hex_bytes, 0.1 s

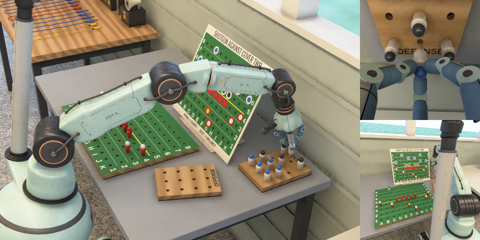R 379 996 1390, 27 96 11, 3 -12 99, 11, tips 0 -13 146, 13 7 146, -12 7 146. Base. Camera 1092, 0 55 84, 100 -1 0

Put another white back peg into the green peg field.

84C7AA71F7FD8037F3FFF8008207ED7D37ED7E08277E67D9800800800
